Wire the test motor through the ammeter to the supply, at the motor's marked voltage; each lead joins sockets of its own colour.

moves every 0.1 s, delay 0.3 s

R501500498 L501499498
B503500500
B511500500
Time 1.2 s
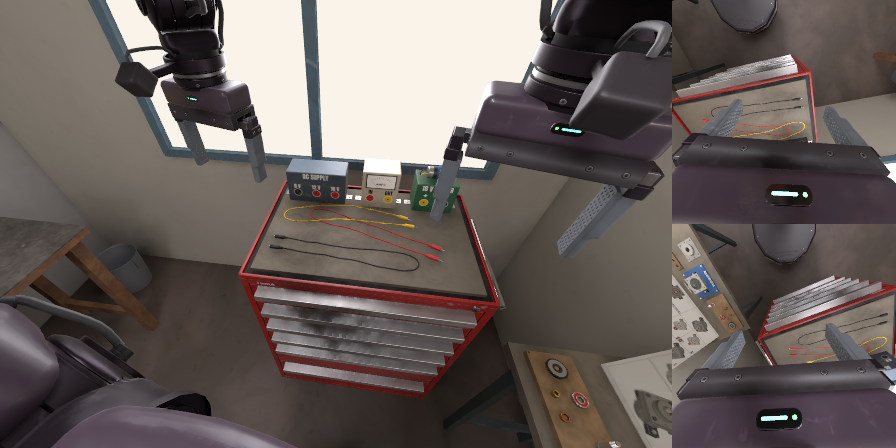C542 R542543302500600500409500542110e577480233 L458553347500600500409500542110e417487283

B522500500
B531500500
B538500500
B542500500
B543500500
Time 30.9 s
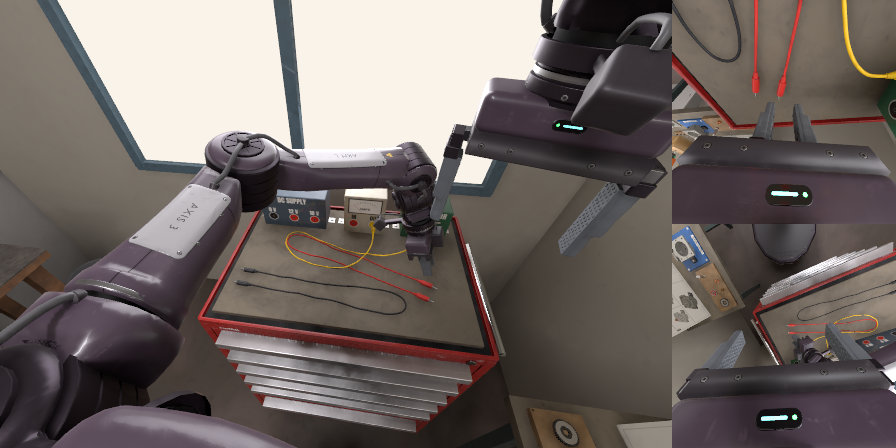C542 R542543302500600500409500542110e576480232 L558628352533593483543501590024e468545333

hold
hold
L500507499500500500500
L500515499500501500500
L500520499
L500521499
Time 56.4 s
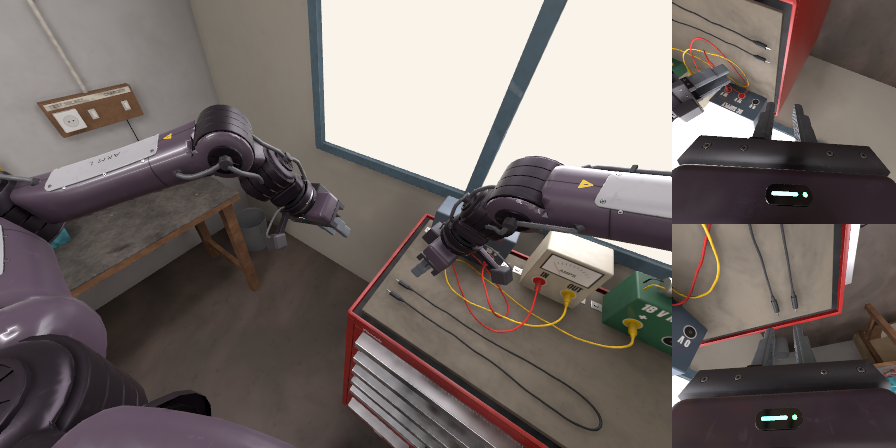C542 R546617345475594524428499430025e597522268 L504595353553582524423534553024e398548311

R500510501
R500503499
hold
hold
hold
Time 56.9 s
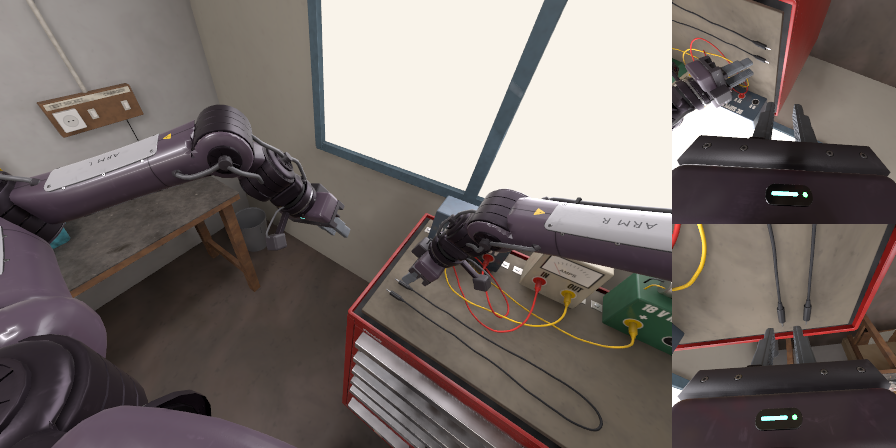C542 R545629349471593524435500424025e595528272 L503595353553581524423534553024e398548311

hold
hold
R500498499
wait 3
R501507499
R502515499
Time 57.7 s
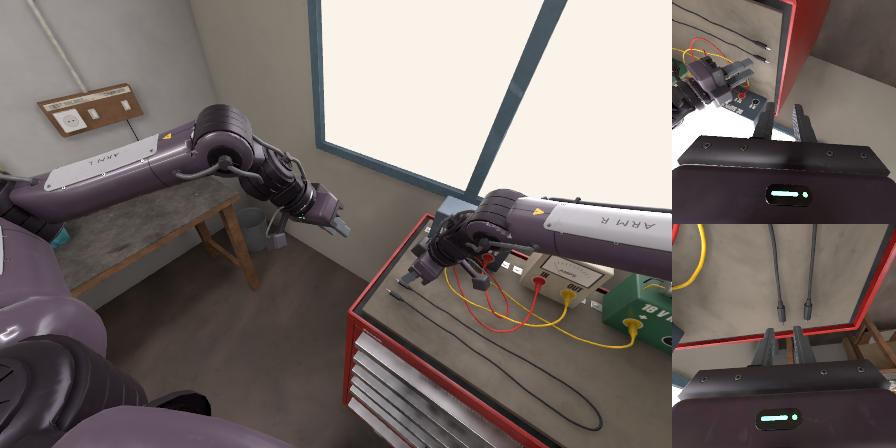C542 R545629350471593525435500424025e595528272 L503595353553581524423534553024e398548311

R502520499e500520506
R502521499500500499500e500522506
R501517499
R500511498
R501505498
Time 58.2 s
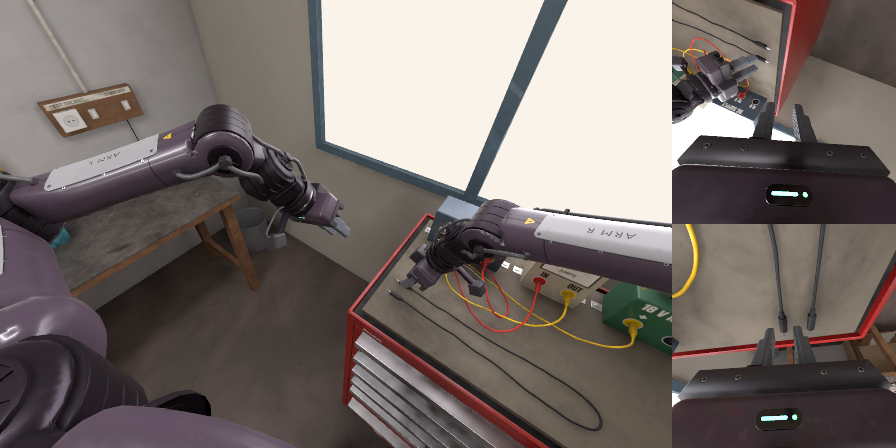C542 R546638350472593524435500424025e596535274 L503595353553581524423534553024e398548311

R501501498
hold
hold
R501499498500500500476
hold
R500499499
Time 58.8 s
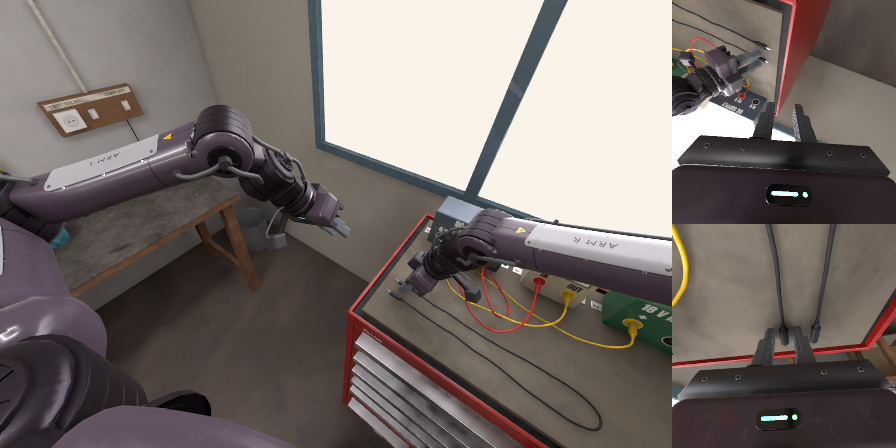C542 R546641350472593524435500424025e595537274 L503595353553581524423534553024e398548311

hold
hold
hold
R501497498
R506489495500503501500
R513479493499506501500
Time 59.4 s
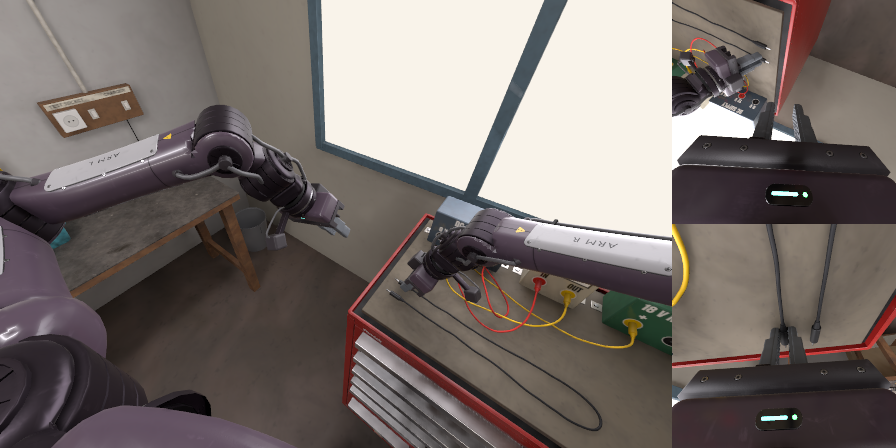C542 R546641350472593524435500424011e595537274 L503595353553581524423534553024e398548311

R522473489498510502500
R531473484498513503500e522485477
R542481479498516503500e527490471
R549489476497518503500e528495468
R553495475498518504500
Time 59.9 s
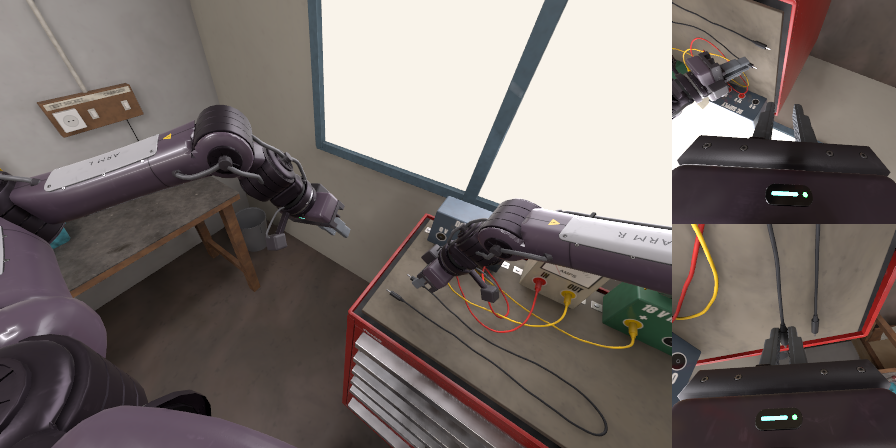C542 R555630346473593526424497435011e604531266 L504595353553581524423534553024e398548311

R555497474498519504500e530511460
R556498472498519504500
R556498473498519504500
R556498473499519504500
R555499473499519504500e515513459
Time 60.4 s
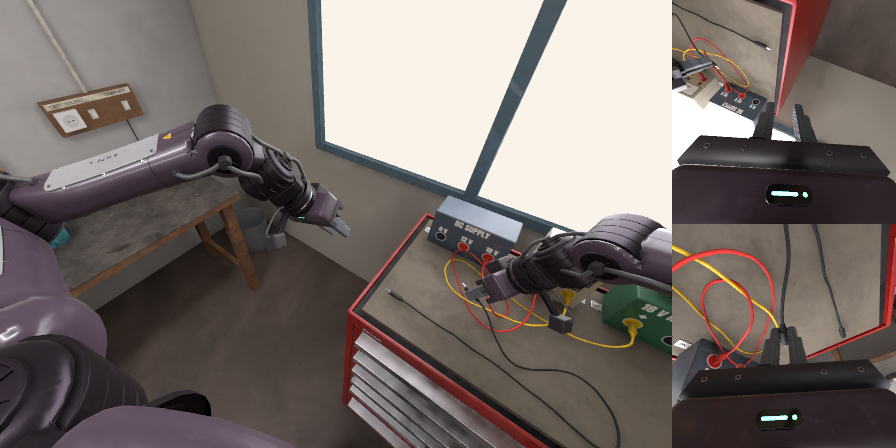C542 R584627333477592532407488466011e620533243 L503595353553581524423534553024e397548311

R555500473499519504500
R556501474500518504500
R556502474500518504500
R554502474500518504500
R555502473500518504500
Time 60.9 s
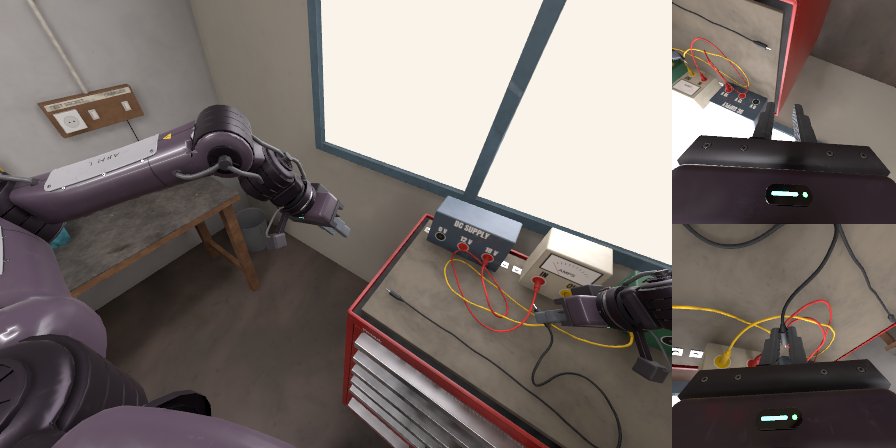C542 R616627318482591538402480502011e628540220 L503595353553581524423534553024e397548312

R555502474501517503500e500505480
R552503477502517503500e499503486
R548503481502517503500e499506493
R544505488501517503500e501508500
R538506496501516503500
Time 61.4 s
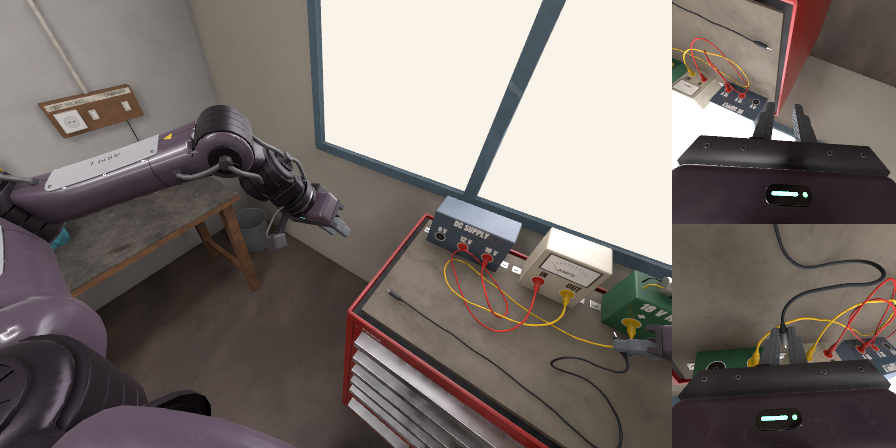C542 R647629305489589544410472534011e628544206 L503595353553582524423534553024e397549312

R529506502502514502500
R520504504502510501500
R509501502501506501500
R501499500500502500500
hold
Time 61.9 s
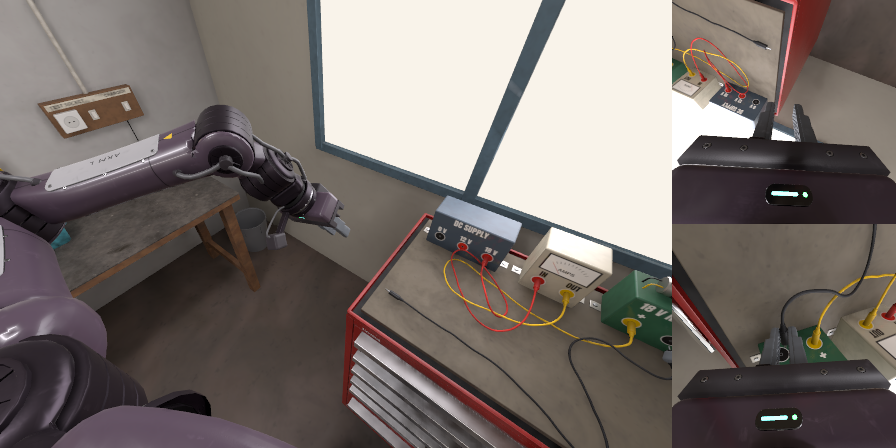C542 R666632303497587549424466556011e628547208 L503595353553582524423534553024e397549312

hold
hold
hold
R498499500
R497499500
hold
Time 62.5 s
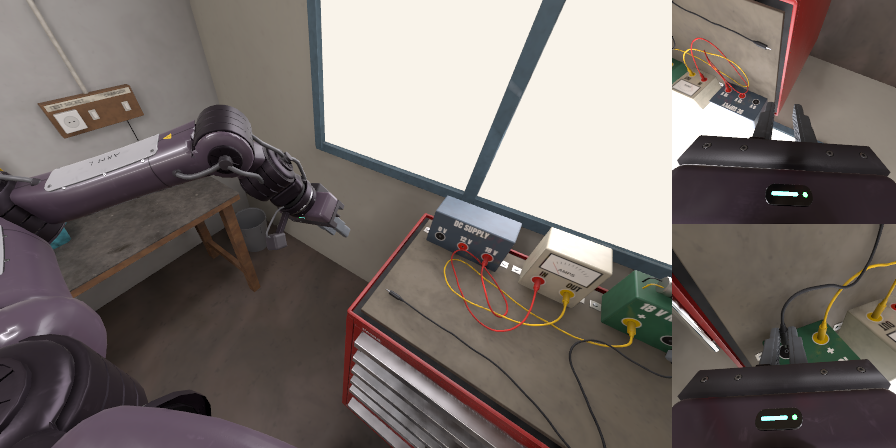C542 R667632303498587549425466557011e629547208 L503595353553582524423534553024e397548312

hold
hold
R501498501
R504498504
R504499505
R503499504
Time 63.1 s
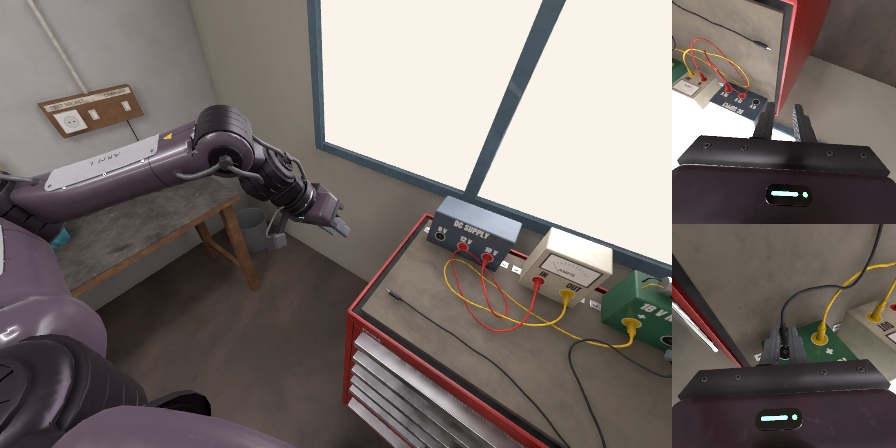C542 R667632303498587549425466557011e629547208 L503595353553582524423534553024e397548312

R502499504
R502499504
R503499505
R505499507
R506499509
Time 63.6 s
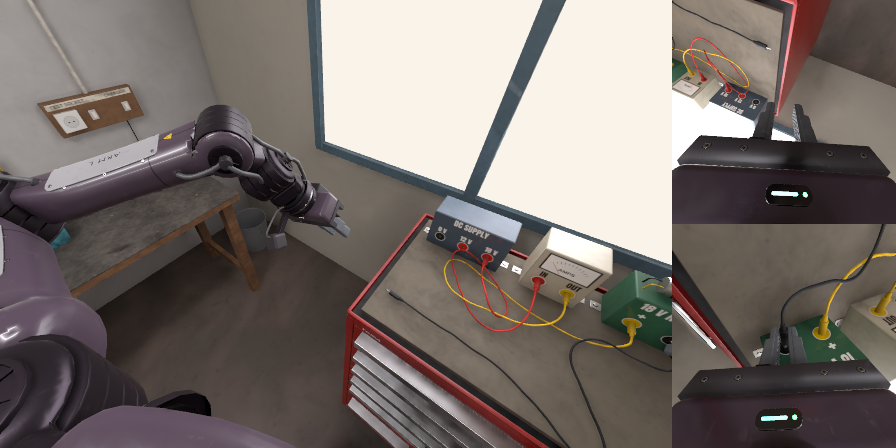C542 R669632306497587549425466557011e629547213 L503595353553582524423534553024e397549312

R507499510
R508499511
R508499511
R509499511
hold
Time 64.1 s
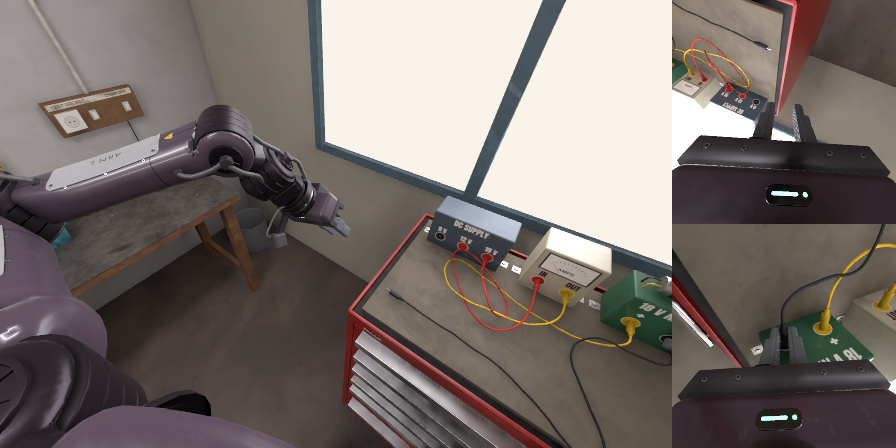C541 R672633309496588547425466557011e630547220 L504595354553581524423534553024e398549313

hold
R506499507
R503499504
R500499501503501498500
R498499498
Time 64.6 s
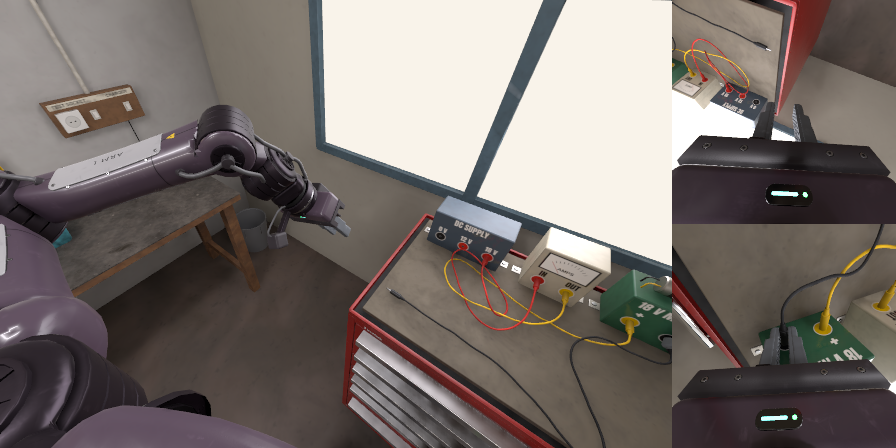C541 R672633310496588547425466557011e630547222 L504595354553581524423534553024e399549314

hold
hold
hold
hold
hold
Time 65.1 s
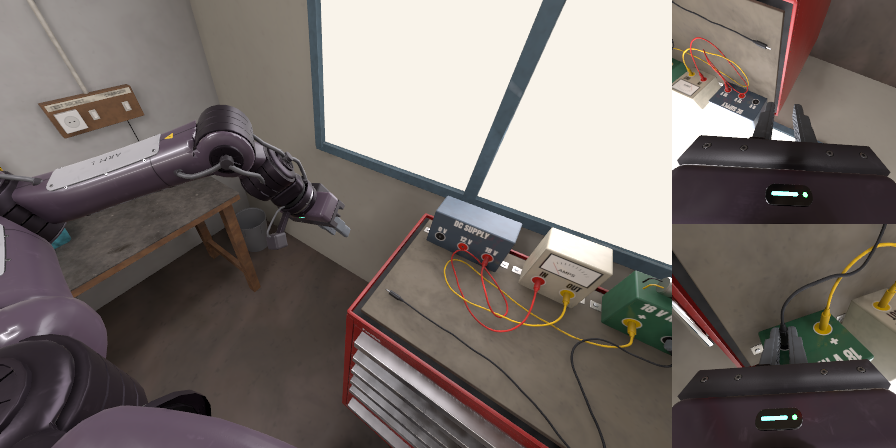C542 R671632308497587549425466557011e629547215 L503595353553582524423534553024e397549312

hold
R497498497
hold
R497498496
hold
hold
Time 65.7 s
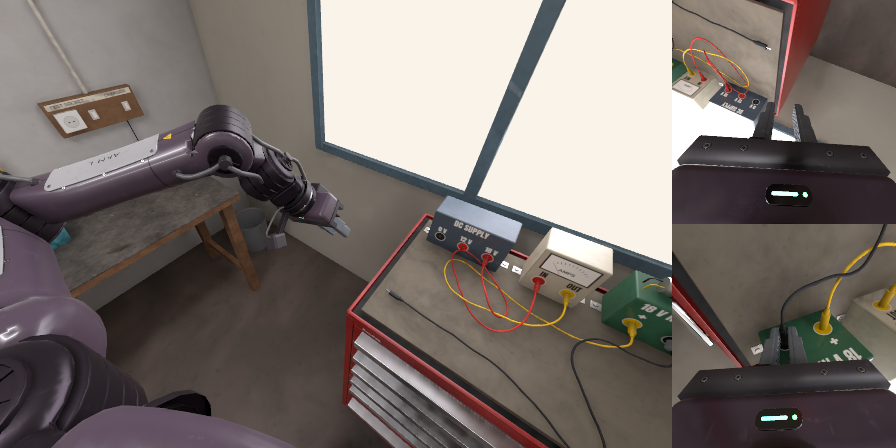C542 R670632308498587549425466557011e628547214 L503595353553582524423534553024e397548311

R497498496500500500513
hold
hold
hold
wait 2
R498495497499499500500
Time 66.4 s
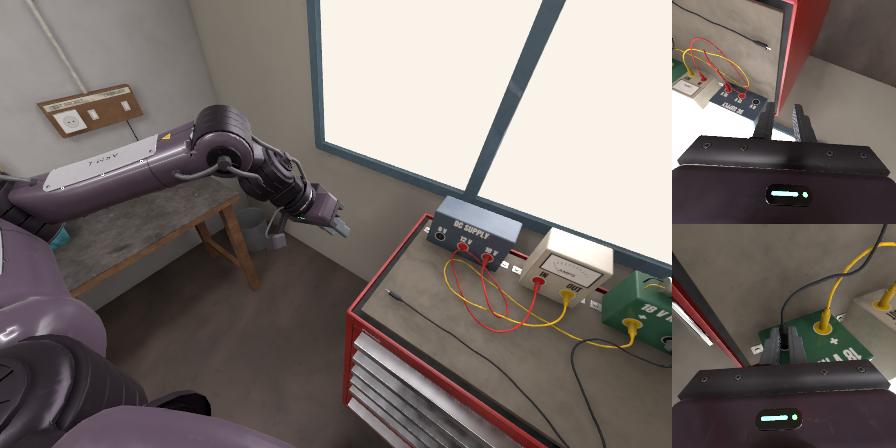C542 R670633307498587549425466557019e628547213 L503595353553582524423534553024e397548311

R496488490499497500500
R486482488499493498500
R470481492499487497500e499491487
R455485501498483497500e499490496
R446492511498482496500
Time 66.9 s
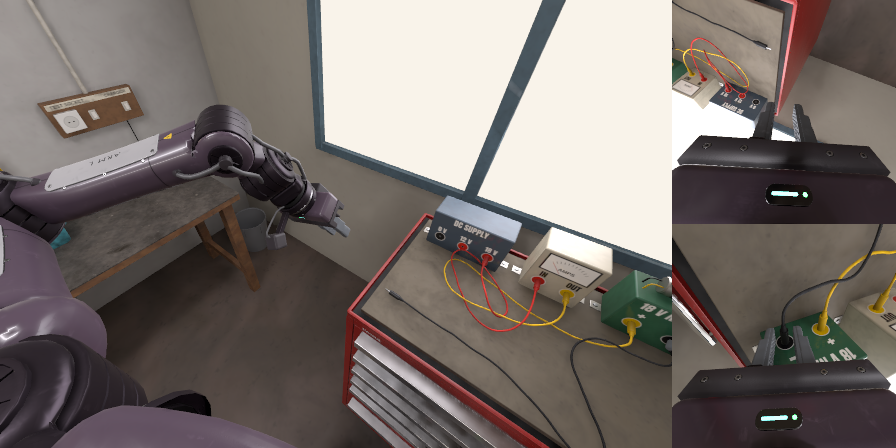C542 R669629304496588548423467555024e628546209 L503595353553582524423534553024e397548312

R441496518498481496500
R441497520498480496500
R441497519499480496500
R440498517499480496500e500492521
R441498517500481496500e498490527
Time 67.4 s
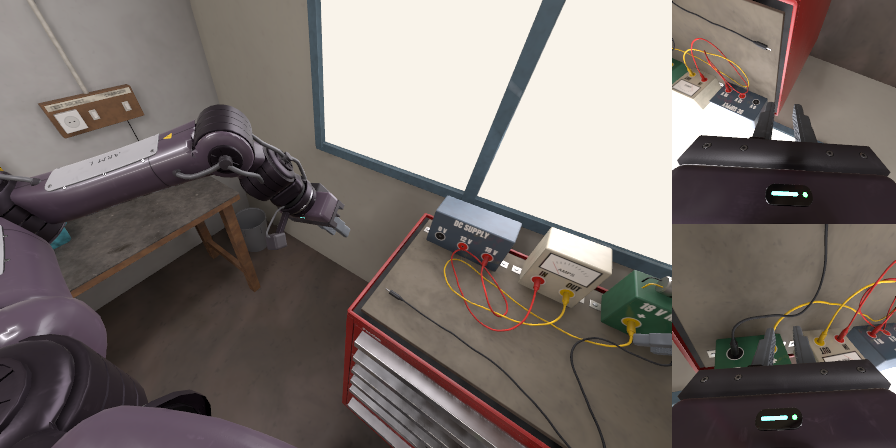C542 R646624308489589543409473531024e629543209 L503595353553582524423534553024e397549312

R441498518500481496500e497491530
R441500517500481496500e495493534
R441500518501482496500e493494536
R442501518501482496500e491494538
R442501518501482496500e489495539
